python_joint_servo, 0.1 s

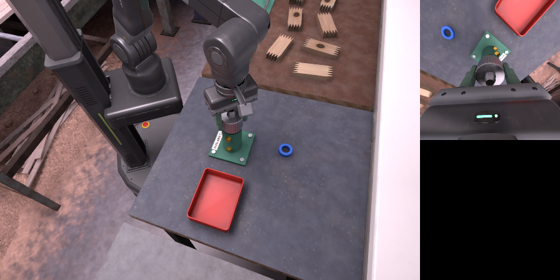R joints 55 27 80 0 73 -153, 284 -433 130, 0 0 -100, -99 -14 0, 58. Torso joints 369. Camera 182 -814 674, 5 53 -85, 97 -24 -9
arm.servo_j([0.957, 0.471, 1.392, -0.001, 1.275, -2.671])
arm.gripper.move(0.058)
torso.move(0.369)

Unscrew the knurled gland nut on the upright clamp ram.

arm.servo_j([0.957, 0.473, 1.390, 0.000, 1.276, -2.837])
arm.gripper.move(0.071)
